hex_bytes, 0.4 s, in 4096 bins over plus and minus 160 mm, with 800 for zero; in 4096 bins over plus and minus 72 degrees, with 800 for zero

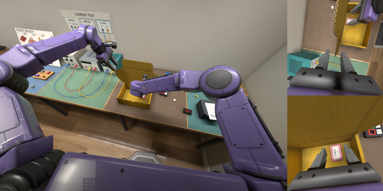R -4 554 446, 13 82 56, 97 0 -23, 56. L -189 390 524, 32 94 15, -22 23 -95, 36. Base. Camera 1462, 0 81 59, 100 0 0

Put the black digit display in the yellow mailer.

87DB515E57E57C582D67D8008008008008008009D6800800800
